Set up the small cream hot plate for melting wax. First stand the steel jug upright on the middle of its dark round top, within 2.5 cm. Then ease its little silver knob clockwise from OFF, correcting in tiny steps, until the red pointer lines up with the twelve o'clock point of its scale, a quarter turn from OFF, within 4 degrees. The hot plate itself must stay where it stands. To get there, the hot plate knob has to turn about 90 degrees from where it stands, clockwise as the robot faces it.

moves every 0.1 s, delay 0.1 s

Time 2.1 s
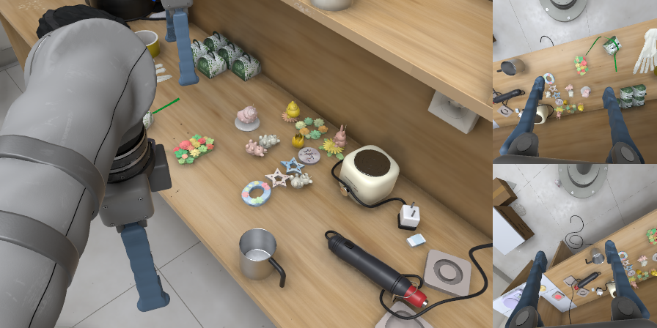C548 R471619318500600500471500596124e456560236 L470622420500600500471500596124e399573460

hold
L500501499500502499500
L501502497500504499500
L502504494501510497500
L503507490502517495500
L504512485502526492500
L504515480503533489500
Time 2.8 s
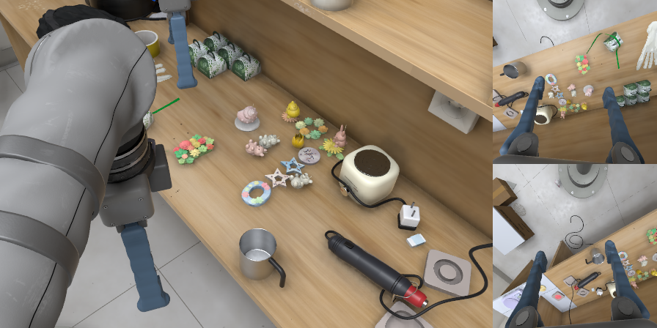C548 R471619318500600500471500596124e456560236 L471623418503600501480500598124e399574460

L505518477503539488500
L506518475503542487500
L507519474504544487500e494539499
L507519474505544486500e494541498
L506519474508543485500
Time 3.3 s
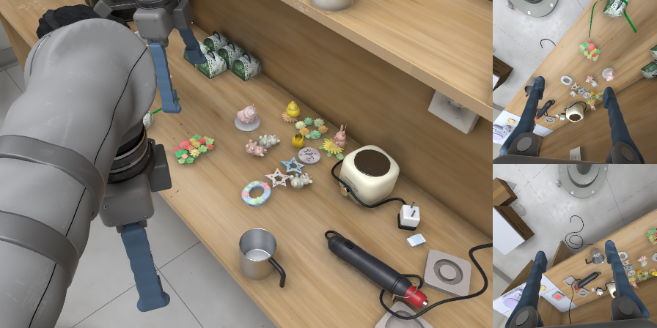C548 R471619318500600500471500596124e456560236 L473630409519598499531495595124e397586460

L506519474510542485500
L506519473512542485500
L507519473514542485500
L507519473515541484500
L506519474516541483500
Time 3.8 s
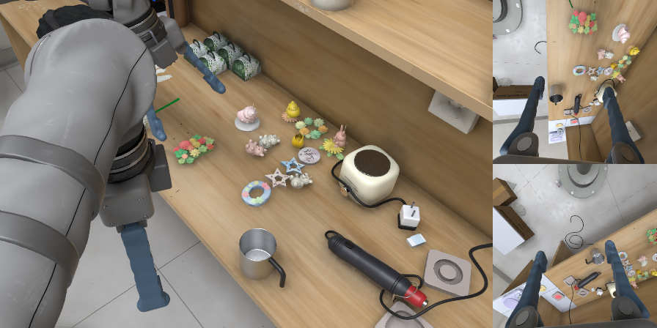C548 R471619318500600500471500596124e456560236 L476638398538592496578470554124e395603457

L506519473517540483500
L506519474518539483500
L506518473520538483500
L506518474522537483500
L506518474524536483500
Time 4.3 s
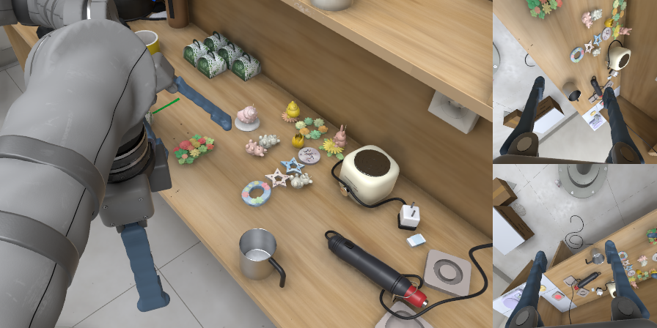C548 R471619318500600500471500596124e456560236 L479645388554584492584446503124e392613455

L506519473525535482500
L506519473526534482500
L505519473527534481500
L505518473528532481500
L505518474529531481500
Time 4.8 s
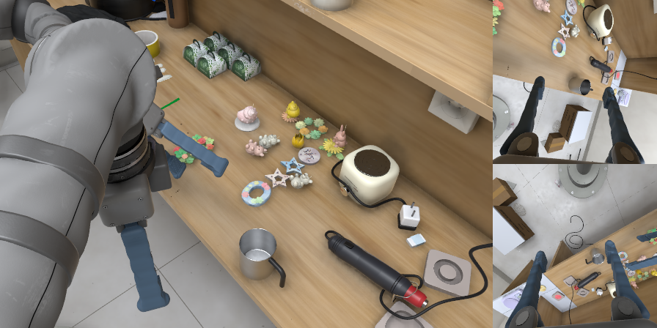C548 R471619318500600500471500596124e456560236 L481653378568572490557438446124e390620452

L506518474531529481500
L506518474532527481500
L506518474533526480500
L505517474533525480500
L505515476530523482500
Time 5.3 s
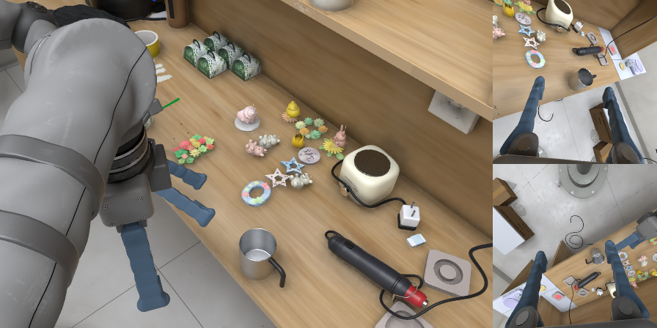C548 R471619318500600500471500596124e456560236 L484661366582556488509466407124e391625448

L504513479526520485500
L503510484520515488500
L502508489514511492500
L501505493508506495500
hold
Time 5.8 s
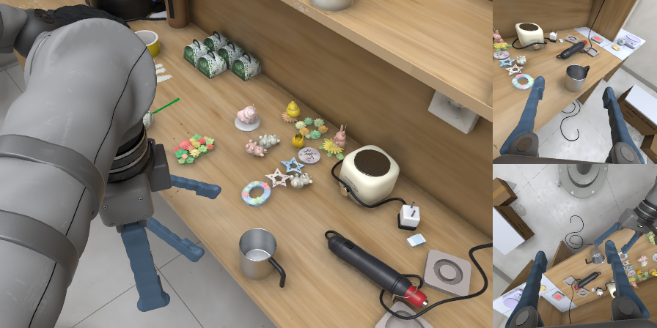C548 R471619318500600500471500596124e456560236 L485665359588545484484496401124e394625445

L500501499501501499500
hold
hold
hold
L504502500500500500476
L508504499
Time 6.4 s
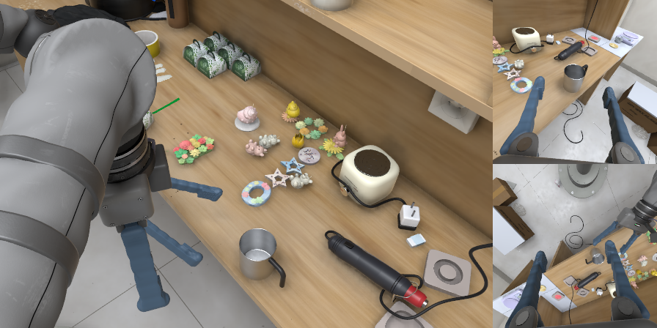C548 R471619318500600500471500596124e456560236 L485666358588544483481500402124e394625445

L516510497
L524515495
L532520493
L537523492
L537524492
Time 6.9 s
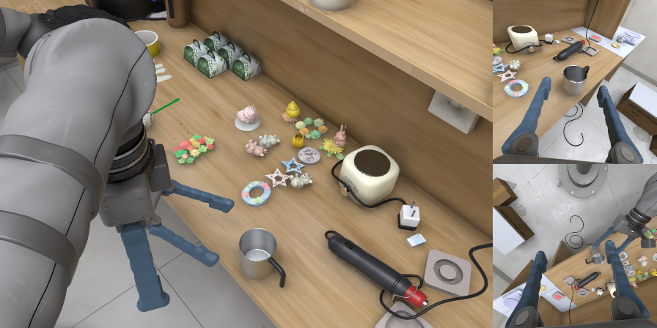C548 R471619318500600500471500596124e456560236 L494671357588544483481500402100e399626440

L534523493
L528519494
L522515495
L516510497
L510507498
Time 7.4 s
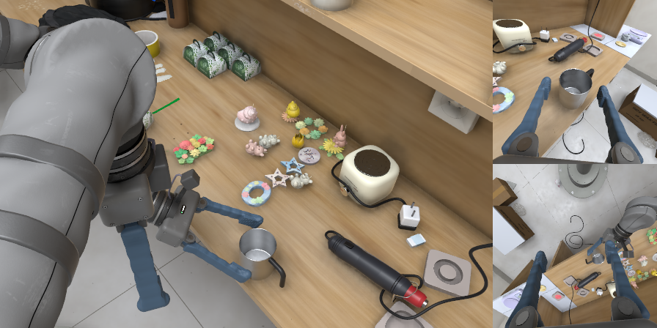C548 R471619318500600500471500596124e456560236 L505679354588544483481500402100e404628433

hold
hold
hold
hold
L500500500500500500460
L500500500500500500460
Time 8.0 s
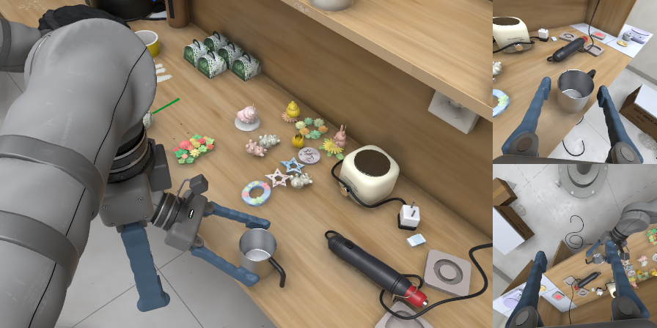C548 R471619318500600500471500596124e456560236 L508680354588544483481500402100e405628431

L500500500500500500460
L500500500500500500460
L500500500500500500483
hold
L501498500
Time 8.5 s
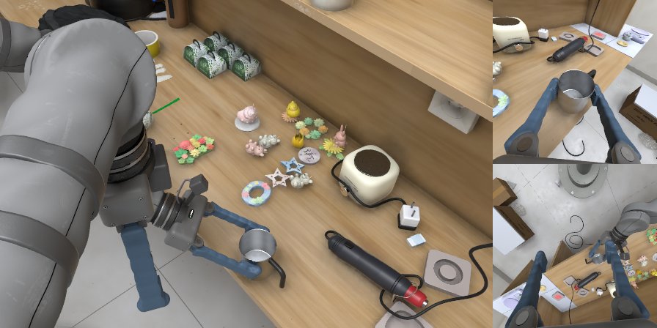C548 R471619318500600500471500596124e456560236 L508680354588544483481500402067e405628431

L501493501
L501484501
L502473502
L504463505500499500500
L508456510500498500500
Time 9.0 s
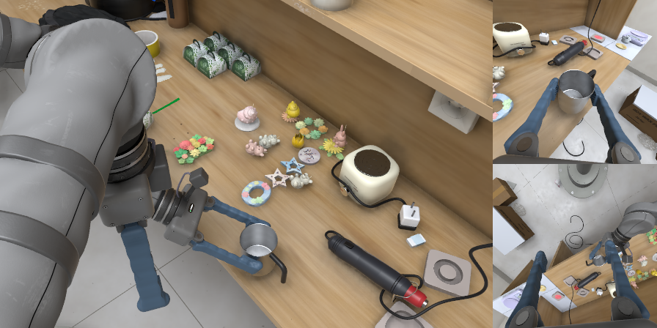C548 R471619318500600500471500596124e456560236 L508675354588544483481500402067e405626432

L514454519500496500500
L520456530500494500500
L526460539500492500500
L531464543500491500500
L537471545500491500500
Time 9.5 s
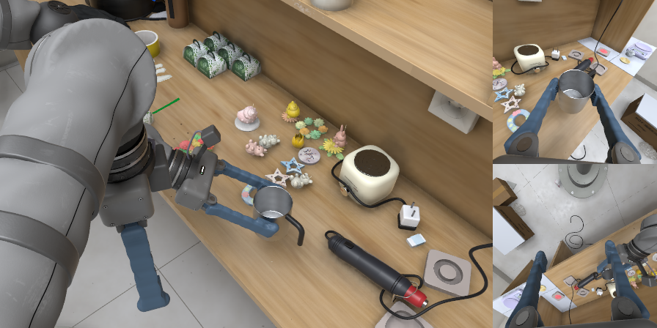C548 R471619318500600500471500596124e456560236 L515658364589544489488500401067e408617438

L543478544500491500500
L548487541500491500500
L553493538500492499500
L556498537500492499500
L558500537500493499500
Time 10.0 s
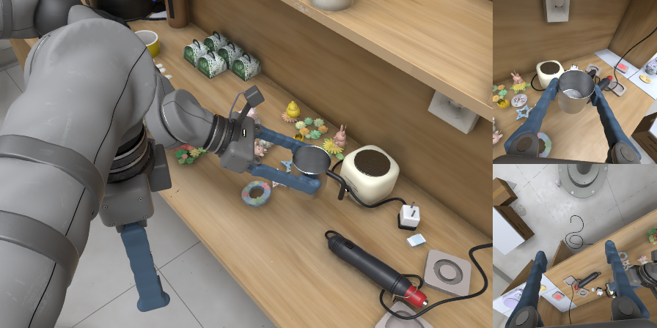C548 R471619318500600500471500596124e456560236 L533651381590544500500500400067e412609437

L558502536500493500500
L558502535500493500500
L554504532500493500500
L548506530500494500500
L538509525
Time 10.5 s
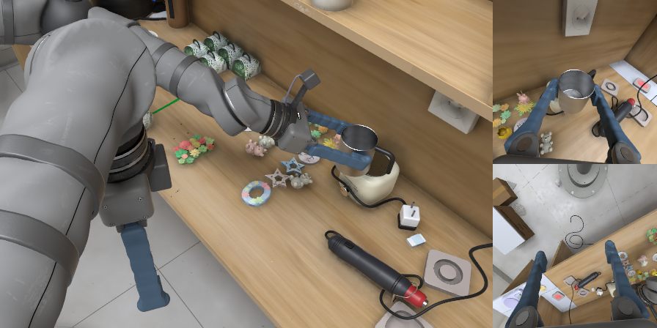C548 R471619318500600500471500596124e456560236 L558652397589544509510499400067e424604421

L528511519
L519510513
L511509508501499500500
L506506505
hold
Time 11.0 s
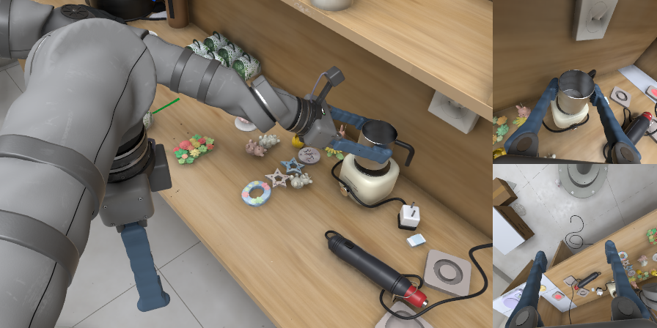C548 R471619318500600500471500596124e456560236 L566655402589544511512500401067e429603410

hold
hold
hold
L500502500
L500504500
L500507500
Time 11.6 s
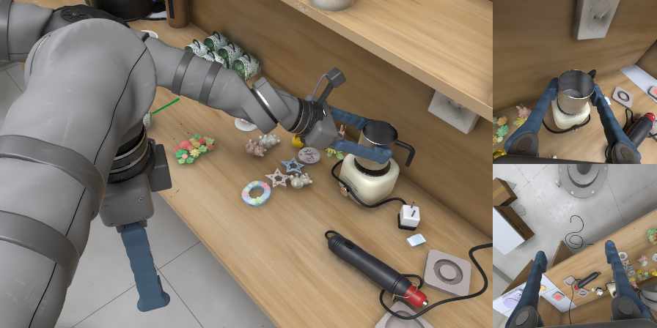C548 R471619318500600500471500596124e456560236 L567656403589544511512500401067e429604407

L499510500
L499510499
L499508500
L500504500
hold
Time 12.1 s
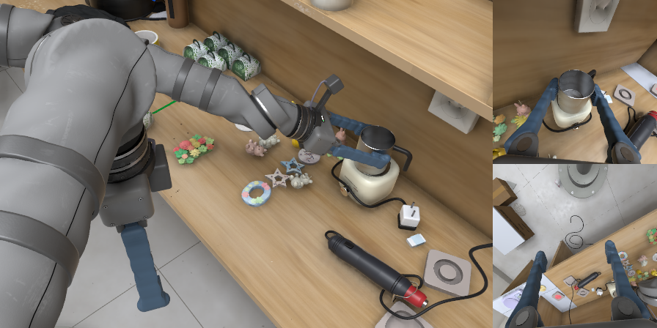C548 R471619318500600500471500596124e456560236 L566660403589544511512500401067e429605405

hold
hold
L500501500500500500521
hold
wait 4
L499500500
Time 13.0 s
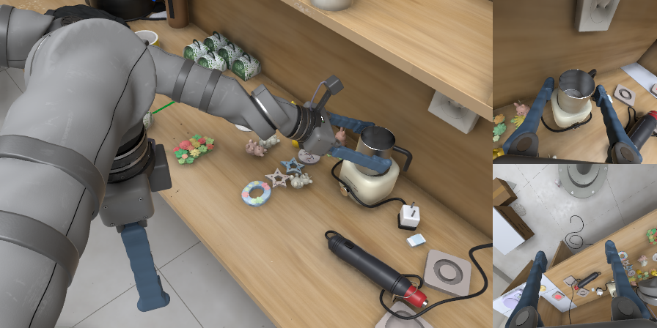C548 R471619318500600500471500596124e456560236 L566660403589544511512500401088e429606405

L496500500
L490499499
L478498498
L467497496
L459497494499499500500
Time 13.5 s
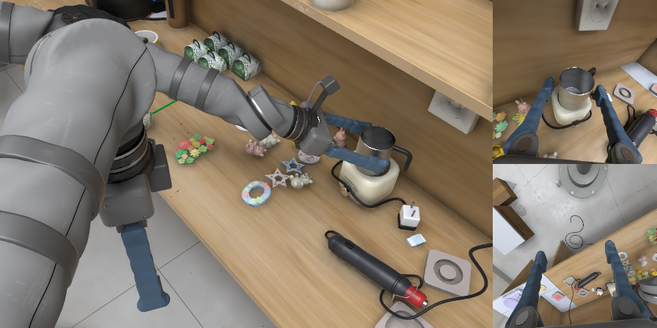C548 R471619318500600500471500596124e456560236 L564660402589544511512500401088e427606411

L457499491497497501500e477509545
L461505487494494502500
L468512484491490504500
L477519480488487506500
L483524478486485507500
